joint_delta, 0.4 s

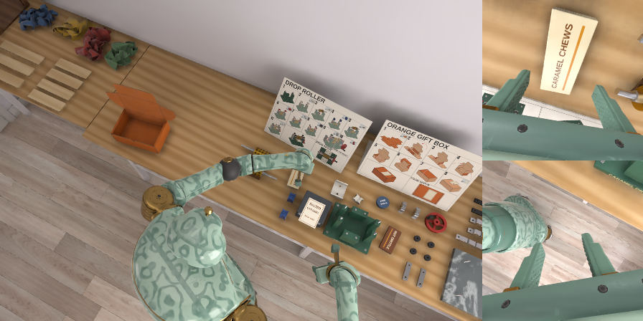R joints 78 74 -71 124 123 -94 13, 393 -273 178, 8 29 -95, 90 -43 -6, 51. L joints 72 1 -58 45 75 -107 -82, 635 96 66, 18 10 -98, -48 88 0, 85. Torso joints 363. Base. Camera 82 -211 1527, 24 32 -92, 77 -63 -2

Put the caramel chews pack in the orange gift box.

L487493492486481530488497 B500500500
